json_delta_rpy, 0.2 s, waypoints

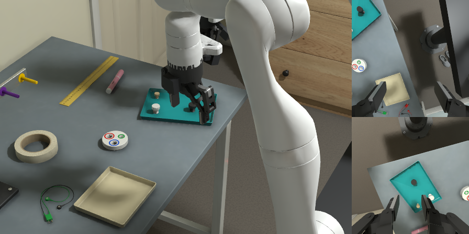R 572 -183 993, -1 0 -100, 19 98 0, 43. L 438 118 1044, -3 -11 -99, -97 26 0, 85. Camera -96 1053 1813, 42 -69 -59, -85 -52 0

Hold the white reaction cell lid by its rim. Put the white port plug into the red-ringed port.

{"right": {"position": {"x": 18.5, "y": 12.3, "z": -8.0}, "rotation": {"roll": 0.1, "pitch": -0.5, "yaw": -2.0}}, "left": {"position": {"x": 2.3, "y": -4.3, "z": -10.1}, "rotation": {"roll": -2.0, "pitch": 0.5, "yaw": 13.5}}}
